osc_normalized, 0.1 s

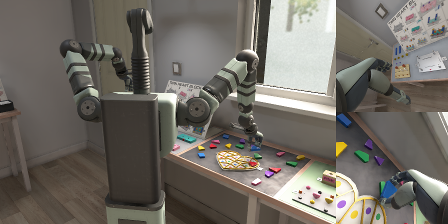R 376 -486 61, 0 0 -100, 72 -69 0, 43, tips 13 11 104, 20 66 105, 5 66 105, -8 34 50. L 524 202 307, 0 0 -100, -100 0 0, 81, tips 13 10 103, 18 -89 104, 3 -89 105, -11 -90 102. Base. Camera -914 -262 661, 94 16 -31, 16 -99 -2

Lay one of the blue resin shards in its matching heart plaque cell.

[0.001, 0.136, -0.008, -0.001, 0.000, 0.025, 0.31, 0.000, 0.000, 0.000, 0.000, 0.000, 0.000, 0.000, 0.000, 0.000, 0.000, 0.000, 0.000, 0.000, 0.000, 0.000, 0.000, 0.000, 0.000, -1.00, 0.000, 0.000, 0.000, 0.000, 0.000, 0.000, 0.000, 0.000, 0.000, 0.000, 0.000, 0.000, 0.000, 0.000, 0.000]
